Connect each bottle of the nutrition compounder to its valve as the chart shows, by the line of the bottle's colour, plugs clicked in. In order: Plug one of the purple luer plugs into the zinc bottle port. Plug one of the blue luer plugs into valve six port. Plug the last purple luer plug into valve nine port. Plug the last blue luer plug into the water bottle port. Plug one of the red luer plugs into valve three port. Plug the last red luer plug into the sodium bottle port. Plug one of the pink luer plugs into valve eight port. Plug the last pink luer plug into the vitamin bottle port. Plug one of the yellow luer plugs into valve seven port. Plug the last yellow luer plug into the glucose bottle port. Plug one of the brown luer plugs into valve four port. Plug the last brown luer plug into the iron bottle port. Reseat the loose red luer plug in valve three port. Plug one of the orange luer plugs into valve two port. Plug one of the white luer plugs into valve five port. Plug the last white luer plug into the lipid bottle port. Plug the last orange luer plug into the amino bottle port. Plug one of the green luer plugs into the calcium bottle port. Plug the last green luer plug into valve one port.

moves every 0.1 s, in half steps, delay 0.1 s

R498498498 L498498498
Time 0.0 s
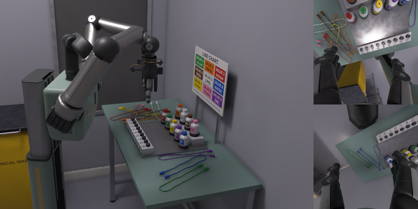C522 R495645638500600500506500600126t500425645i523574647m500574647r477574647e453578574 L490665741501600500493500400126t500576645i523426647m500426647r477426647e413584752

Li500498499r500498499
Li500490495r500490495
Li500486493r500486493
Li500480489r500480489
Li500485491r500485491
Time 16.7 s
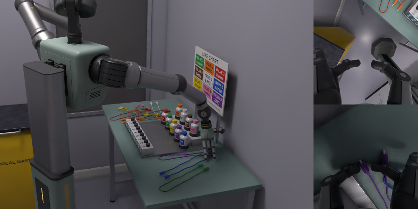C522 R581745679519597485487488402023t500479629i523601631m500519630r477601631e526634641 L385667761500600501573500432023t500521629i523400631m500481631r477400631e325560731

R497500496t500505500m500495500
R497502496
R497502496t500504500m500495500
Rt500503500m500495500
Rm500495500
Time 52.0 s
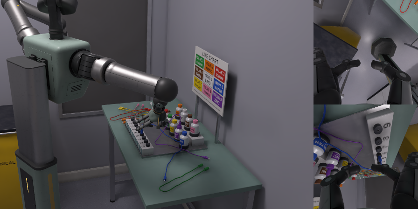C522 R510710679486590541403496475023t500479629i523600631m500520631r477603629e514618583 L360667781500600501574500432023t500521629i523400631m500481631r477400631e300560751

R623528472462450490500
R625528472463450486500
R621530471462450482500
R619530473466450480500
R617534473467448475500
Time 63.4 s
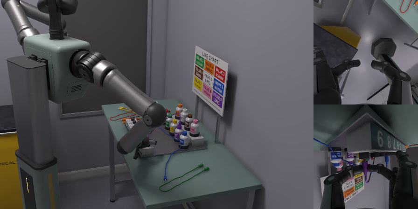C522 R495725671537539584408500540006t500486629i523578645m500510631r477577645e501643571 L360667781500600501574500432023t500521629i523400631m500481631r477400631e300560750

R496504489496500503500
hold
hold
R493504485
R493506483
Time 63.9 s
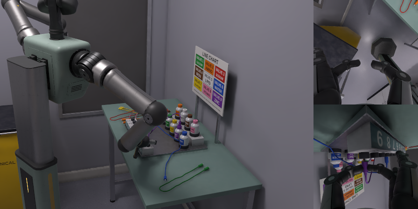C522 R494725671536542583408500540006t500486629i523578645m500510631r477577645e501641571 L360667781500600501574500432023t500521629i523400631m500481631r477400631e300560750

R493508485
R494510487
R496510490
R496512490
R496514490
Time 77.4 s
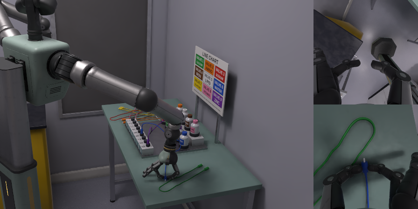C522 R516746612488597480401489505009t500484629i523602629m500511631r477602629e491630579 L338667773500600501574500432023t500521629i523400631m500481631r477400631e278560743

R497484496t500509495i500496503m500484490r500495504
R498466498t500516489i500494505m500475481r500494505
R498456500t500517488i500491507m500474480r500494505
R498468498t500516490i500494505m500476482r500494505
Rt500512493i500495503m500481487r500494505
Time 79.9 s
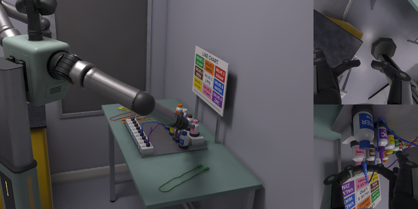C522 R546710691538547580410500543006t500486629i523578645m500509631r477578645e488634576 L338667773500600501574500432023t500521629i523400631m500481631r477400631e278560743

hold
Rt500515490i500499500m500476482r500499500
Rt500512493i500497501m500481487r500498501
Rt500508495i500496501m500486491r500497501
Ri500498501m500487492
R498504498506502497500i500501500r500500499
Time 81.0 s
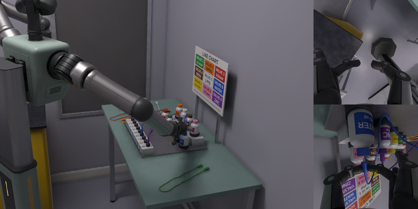C522 R545714691541536584410498544006t500485629i523577646m500509631r477577645e487640577 L338667773500600501574500432023t500521629i523400631m500481631r477400631e278560743

R498508498
R495506495i500501499m500485490
R494506491t500510494m500483488
R494506491498500502500t500512493m500481486
R495504493496500503500t500514491m500479484
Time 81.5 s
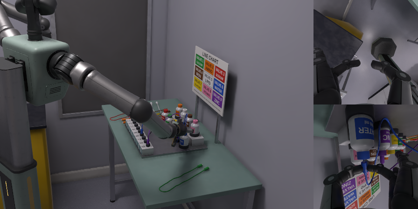C522 R545715690541535584410499544006t500485629i523577645m500509631r477578645e486641577 L338667773500600501574500432023t500521629i523400631m500481631r477400631e278560743

R494504491492500503500t500515490m500476482
R494504489489500506500t500517489m500474480
R492504487487500506500
R492504487489500506500t500517488m500474479
hold
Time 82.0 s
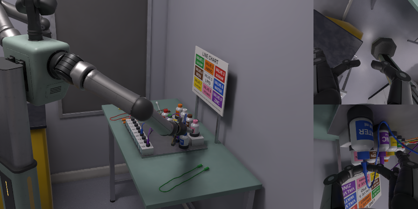C522 R545715690540541582410499544006t500485630i523578645m500509631r477578645e487639576 L338667773500600501574500432023t500521629i523400631m500481631r477400631e278560743

hold
R492506487
R491506483
R491508485
R494512489
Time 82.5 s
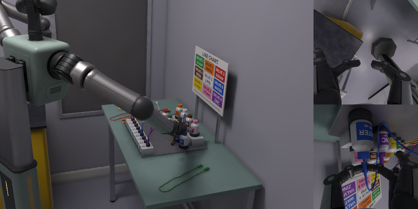C522 R544715689540543581410498545007t500485630i523578645m500509632r477578645e487638575 L338667773500600501574500432023t500521629i523400631m500481631r477400631e278560743

R494514491
R494516491
R494516491
R494518489
R494520489
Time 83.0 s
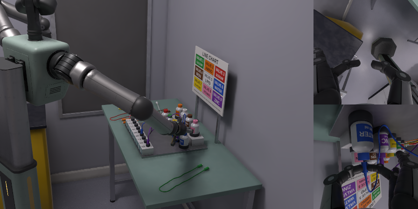C522 R544716689540543581410498545007t500485630i523578645m500509632r477578645e487639576 L338667773500600501574500432023t500521629i523400631m500481631r477400631e278560743

R494522489
R494522489
hold
R492512489
R494506491
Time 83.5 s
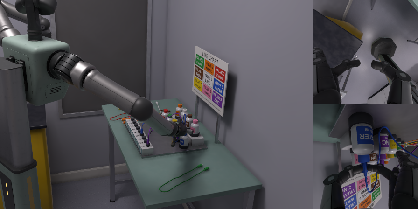C522 R544717689540542581410498545007t500485630i523578645m500509632r477578645e487639576 L338667773500600501574500432023t500521629i523400631m500481631r477400631e278560743

hold
hold
hold
R498498498500500500500
hold
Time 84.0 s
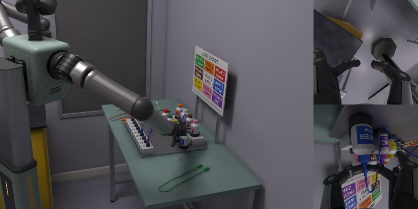C522 R544717689540543581410498545007t500485630i523578645m500509632r477578645e487639576 L338667773500600501574500432023t500521629i523400631m500481631r477400631e278560743

hold
hold
R498498498
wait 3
Rt500517489m500475479
Rt500509495m500486491
Rt500499500m500499500
Rm500501500
Rt500499500
Rt500499500m500501500
Rt500498500m500502500
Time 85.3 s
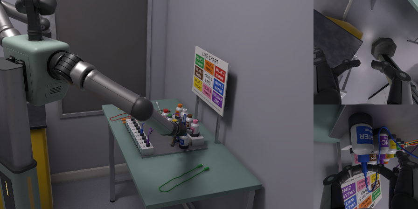C522 R544717689539543581410498544010t500483630i523578645m500511632r477578645e487639576 L338667773500600501574500432023t500521629i523400631m500481631r477400631e278560743

Rt500495499i500503499m500506499r500503499
Rt500491500i500512494m500511499r500513493
Rt500493499i500514492m500508499r500514492
Rt500498499i500514492r500517489
Rt500502499i500513491r500513491
Ri500511492r500510492
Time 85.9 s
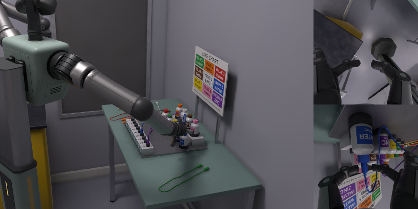C522 R544717689539543581410498544025t500477629i523595636m500520631r477596634e487639576 L338667773500600501574500432023t500521629i523400631m500481631r477400631e278560743

Ri500507494r500506495
hold
hold
Ri500503497
R495486493487500506500
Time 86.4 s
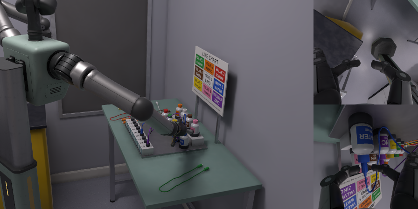C522 R544717689539543581410498544024t500478629i523599632m500520631r477602629e487639576 L338667773500600501574500432023t500521629i523400631m500481631r477400631e278560743

R488466480468502516500i500504496
R485450474457504522500
R486446476452502525500i500504496
R485438474451502523500i500504496
R479426459462502517500
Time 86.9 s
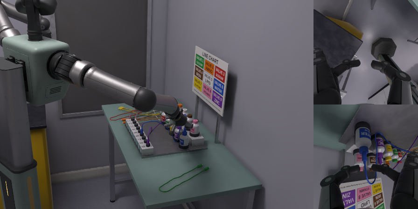C522 R541705683530576558412499547024t500478629i523599632m500520631r477602629e491625575 L338667773500600501574500432023t500521629i523400631m500481631r477400631e278560743

R471430436479502510500
R463462403506502497500
R453494382528500485500
R449512371533498482500
R451518372534498484500
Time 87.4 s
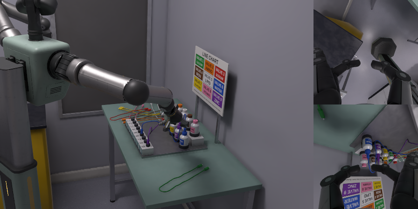C522 R532698661534572561412501548024t500478629i523599632m500520631r477602629e482614557 L338667773500600501574500432023t500521629i523400631m500481631r477400631e278560743

R454522378534500484500e448452446
R458522386531500482500
R465516403526500485500
R470510420518500489500
R482504454
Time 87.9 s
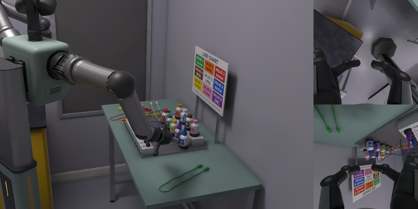C522 R522702631542549576412500548024t500478629i523599632m500520631r477602629e470602543 L338667773500600501574500432023t500521629i523400631m500481631r477400631e278560743

hold
R498500498
hold
R498496500 L498498500
R498486498e500490500 L498488498e500488502
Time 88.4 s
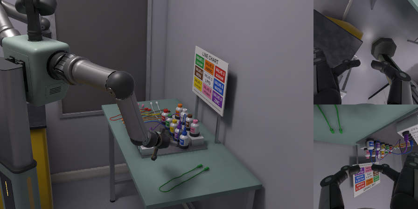C522 R520703628543547578412500548024t500478629i523599632m500520631r477602629e470601543 L338667773500600501574500432023t500521629i523400631m500481631r477400631e278560743

R498470498e500474500 L498470498e500470502
R498458498e500460500 L498458498e500458500
R496454499e498456500 L498452498e502456498
R498454498e498458498 L496456499e500458498
R498462500e502464502 L496464499e501462504
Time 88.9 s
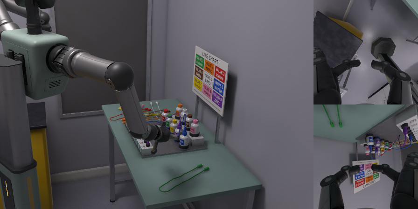C522 R520693627543546578412500548024t500478629i523599632m500520631r477602629e469593542 L338657773500600501574500432023t500521629i523400631m500481631r477400631e278552742

R498478500e505478505 L498480498e503476508
hold
hold
hold
L498496498
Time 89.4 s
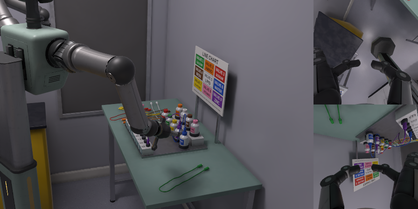C522 R520689628543547578412500548024t500478629i523599632m500520631r477602629e470588543 L338654773500600501574500432023t500521629i523400631m500481631r477400631e278547743

hold
B502502496
B507506485
B515512470
B523517456
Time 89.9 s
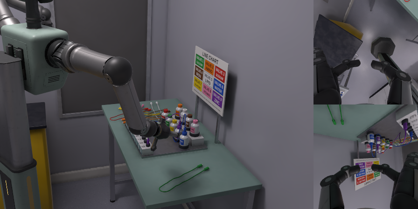C522 R520689623546546576415500552024t500478629i523599632m500520631r477602629e465588542 L344653777500600501570501429023t500521629i523400631m500481631r477400631e283547751

B529522445
B533525437
B535526433
B537527429
B536527429
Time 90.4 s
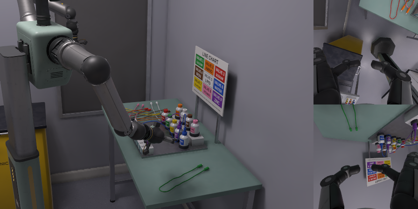C522 R517689610561546564428500569024t500478629i523599632m500520631r477602629e449588540 L378654797500600500554500416023t500521629i523400631m500481631r477400631e309547779

B533524435
B530522442
B525518452
B517513466
B509508480
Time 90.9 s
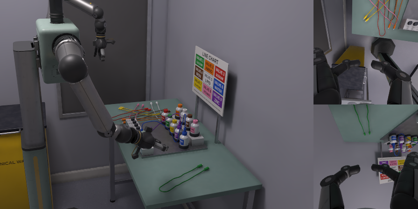C522 R511689595574547549444500583024t500478629i523599632m500520631r477602629e428588543 L417654809500600500534500406023t500521629i523400631m500481631r477400631e347547808

hold
hold
hold
hold
hold
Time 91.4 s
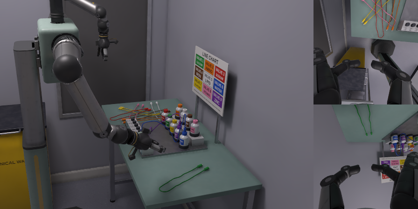C522 R509689593575546548446500584024t500478629i523599632m500520631r477602629e424588543 L420653808501600501532500405023t500521629i523400631m500481631r477400631e353547811

hold
hold
hold
hold
hold
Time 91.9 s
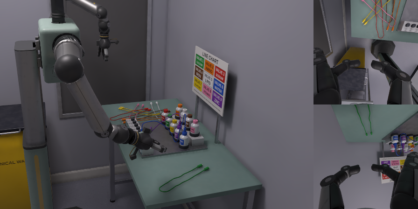C522 R510689593575546548446500584024t500478629i523599632m500520631r477602629e425588543 L420654809501600501532500405023t500521629i523400631m500481631r477400631e353547811

hold
L501502504500498498500
L500502512499494496500
L499504518497490494500
L500508524497486492500e480528514
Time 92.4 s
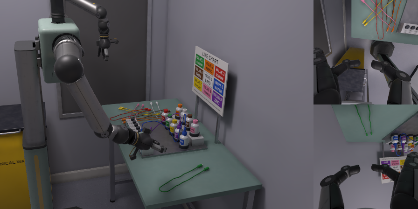C522 R510689593575546548446500584024t500478629i523599632m500520631r477602629e425588543 L421654811503600500536498407023t500521629i523400631m500481631r477400631e351549812

L501514530496484490500e475540519
L504522536494480489500e473548519
L505528540492476487500e471556519
L507536539492474487500e471566521
L509546537492474489500e476576525
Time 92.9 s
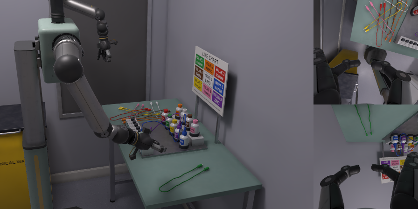C522 R510689593575546548446500584024t500478629i523599632m500520631r477602629e425588543 L423661821514599495554488416023t500521629i523400631m500481631r477400631e343563817

L509556531490474490500e486586523
L517568526488474490500e492592522
L523576516487476494500e504594522
L532584507487480496500e520602521
L540588495487484498500e533598517
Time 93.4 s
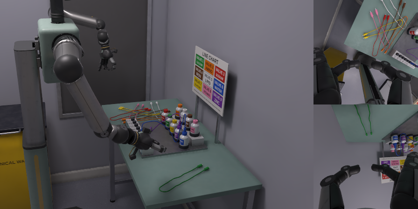C522 R510689593575546548446500584024t500478629i523599632m500520631r477602629e425588543 L429681826523596487570474433023t500521629i523400631m500481631r477400631e343589823

L550588483490488500500e547590514
L554588472492492503500e563586509
L565582464495496505500e576576505
L568574462499500506500e587564501
L572566459503504508500e597554495
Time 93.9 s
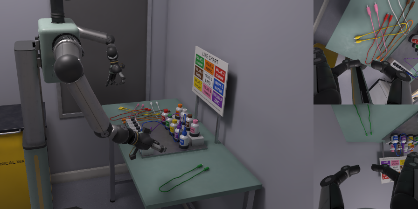C522 R510689594575546547446500584024t500478629i523599632m500520631r477602629e425588543 L443703820521596480575472440023t500521629i523400631m500481631r477400631e357608825

L574554461508506509500e604540490
L575540467512508508500e605526486
L573528477517512507500e604512482
L572516483521512506500e604500478
L570504494523512506500e597490475
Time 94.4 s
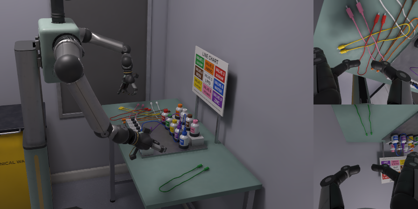C522 R510689593575546547446500584024t500478629i523599632m500520631r477602629e424588543 L466716811511599491571486431023t500521629i523400631m500481631r477400631e390617821

L565494503525512504500e591480474
L560484508525510504500e580478472
L553478513525508502500e570478471
L549474516522508500500e560476473
L542474517520506500500e552476475
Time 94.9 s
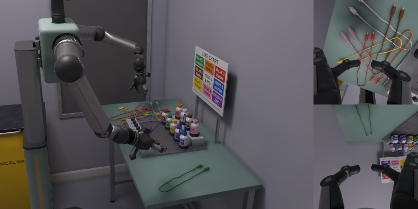C522 R510689593575546547446500584024t500478629i523599632m500520631r477602629e424588543 L482712814508599510564503423023t500521629i523400631m500481631r477400631e407612815

L533476517518504501500e539478479
L523478514514504500500e528482485
L514484510508502499500
L507492505504502499500
hold
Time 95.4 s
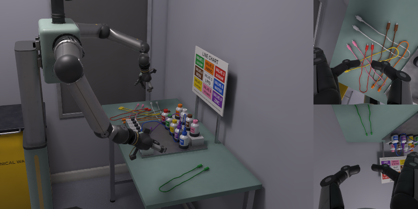C522 R510689593575546548446500584024t500478629i523599632m500520631r477602629e424588543 L489707817508597522562512422023t500521629i523400631m500481631r477400631e416607811

hold
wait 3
L494500503
hold
hold
hold
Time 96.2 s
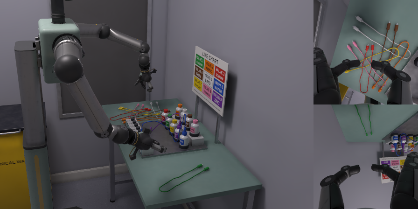C522 R510689593575546548446500584024t500478629i523599632m500520631r477602629e424588543 L489707818509597523561513422023t500521629i523400631m500481631r477400631e417607811

L498508500
L498516500500498500500
L498512500
hold
L496500503
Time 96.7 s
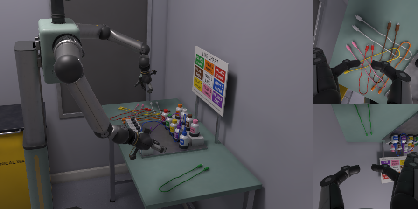C522 R510689593575546548446500584024t500478629i523599632m500520631r477602629e424588543 L490709818508597523562513422023t500521629i523400631m500481631r477400631e417608810

hold
hold
hold
L499528496500500498500
L501558492
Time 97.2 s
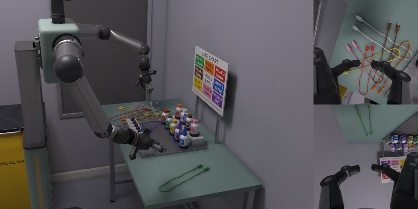C522 R510689593575546548446500584024t500478629i523599632m500520631r477602629e424588543 L490710818509597523562513422023t500521629i523400631m500481631r477400631e417608810

L500580490500498500500
L504588487500496500500
L502586487
L500574490
L499560494500500498500
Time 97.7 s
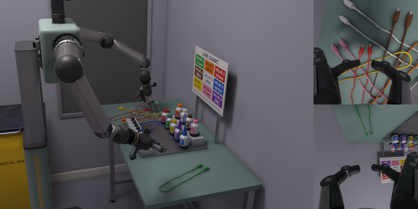C522 R510689593575546548446500584024t500478629i523599632m500520631r477602629e424588543 L491735814508597523563513424023t500521629i523400631m500481631r477400631e423623801

L498544498
L498526500
L500516502
L505508507
L512504512
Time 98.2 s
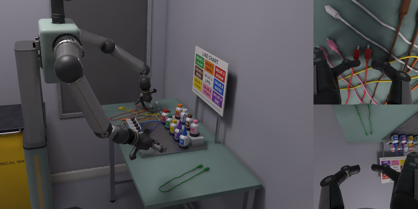C522 R510689593575546548446500584024t500478629i523599632m500520631r477602629e424588543 L491743815508597522563512424023t500521629i523400631m500481631r477400631e426628796

L515500516
L513498514
L508500509
L501504504
hold
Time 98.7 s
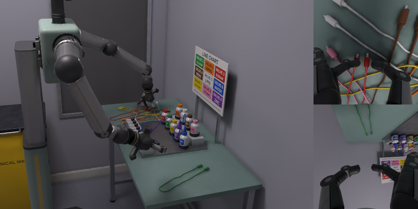C522 R510689593575546548446500584024t500478629i523599632m500520631r477602629e424588543 L495743817508597522563512424023t500521629i523400631m500481631r477400631e429629791

hold
hold
hold
hold
hold
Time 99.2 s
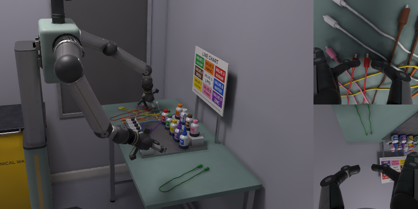C522 R510689593575546548446500584024t500478629i523599632m500520631r477602629e424588543 L495743817508597523563512424023t500521629i523400631m500481631r477400631e429629791

hold
L496500499
L493504497
L492506499
L494508501
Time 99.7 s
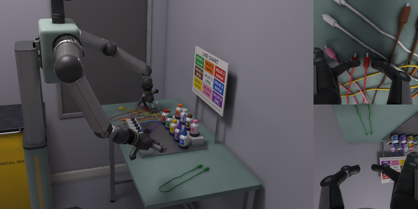C522 R510689593575546548446500584024t500478629i523599632m500520631r477602629e424588543 L494744817508597523563512424023t500521629i523400631m500481631r477400631e429630791

L496508501
L498498500
L496498501
hold
hold
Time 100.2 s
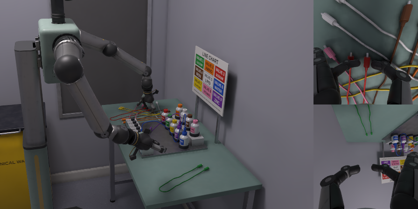C522 R510689593575546548446500584024t500478629i523599632m500520631r477602629e424588543 L494745817508597523563512424023t500521629i523400631m500481631r477400631e429630791

hold
hold
hold
L498502500t500499500i500498498m500501500r500498498
L498506500t500496500m500504500
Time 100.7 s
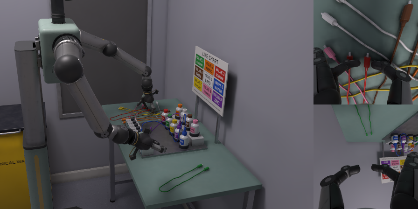C522 R510689593575546548446500584024t500478629i523599632m500520631r477602629e424588543 L494745817508597523563512424023t500521629i523400631m500481631r477400631e429630791

Lt500495500m500505500
Lm500505500
Lt500496500m500505500
Lt500497500m500505500
L496500499t500497500m500505500
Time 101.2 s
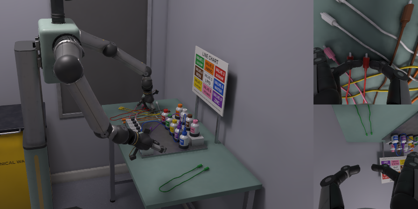C522 R510689593575546548446500584024t500478629i523599632m500520631r477602629e424588543 L494745817508597523563513424012t500516629i523400632m500486630r477400632e429631790

L496498499t500501499m500500501
L496498501t500495496i500499499m500509494r500499499
Lt500489492i500502501m500518487r500502501
Lt500484489i500505504m500524481r500505504
Lt500485490i500506504m500522484r500506504
